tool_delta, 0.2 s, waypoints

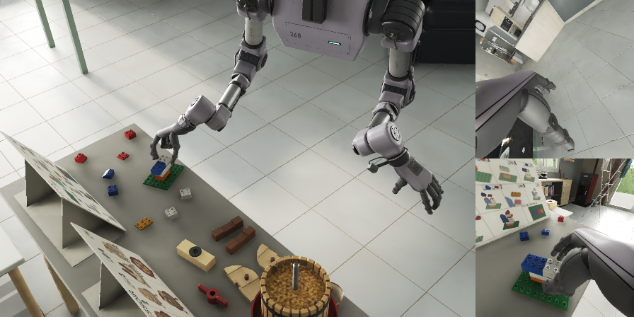R -312 1146 1358, -21 86 -46, -91 -1 41, 50, tips 15 14 124, 23 80 125, 5 79 125, -11 40 66, -27 38 59. L 461 1101 1074, 15 98 12, -73 3 69, 96, tips 15 12 123, 26 -105 124, 5 -106 125, -16 -106 122, -40 -102 103. Base. Camera 1212, -3 65 76, 100 5 0

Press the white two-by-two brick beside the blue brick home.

R504501494500496500500t500500500i500501500m500501500r500500500l500500500
